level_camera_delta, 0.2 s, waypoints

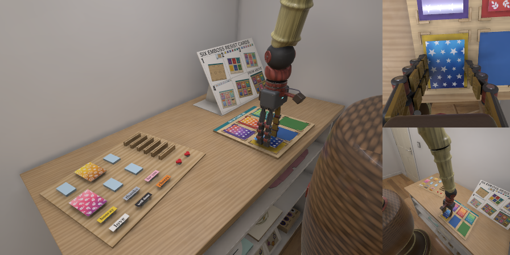R 251 448 710, 0 100 0, 72 0 70, 59. Base. Camera 489, -2 49 87, 100 5 0

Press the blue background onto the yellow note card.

R501510500500500500496 B500500500
